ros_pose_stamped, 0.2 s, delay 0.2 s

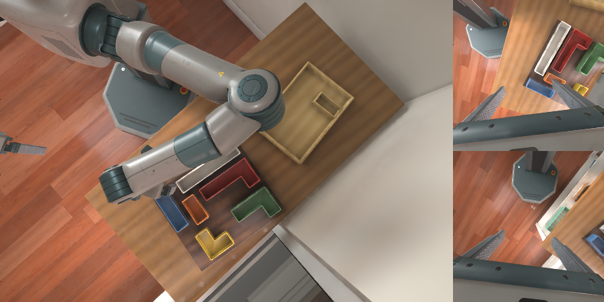R 441 -13 295, 0 0 -100, 0 100 0, 128. L 417 405 283, 0 0 -100, 0 100 0, 128. Base. Camera 325 607 1128, -8 -2 -100, -33 94 1
right_pose: {position: {x: 0.4413, y: -0.0133, z: 0.2951}, orientation: {x: 0.000, y: -1.000, z: 0.001, w: 0.001}}
right_gripper: {position: 0.1280}
left_pose: {position: {x: 0.4168, y: 0.4048, z: 0.2827}, orientation: {x: 0.000, y: -1.000, z: 0.000, w: 0.002}}
left_gripper: {position: 0.1280}
base: {forward: 0.0000, left: 0.0000, turn_left: 0.000}

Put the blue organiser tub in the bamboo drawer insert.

right_pose: {position: {x: 0.4421, y: -0.0128, z: 0.2948}, orientation: {x: 0.000, y: -1.000, z: 0.001, w: 0.001}}
left_pose: {position: {x: 0.4176, y: 0.4054, z: 0.2822}, orientation: {x: 0.000, y: -1.000, z: 0.000, w: 0.000}}
base: {forward: 0.0001, left: 0.0073, turn_left: -0.069}
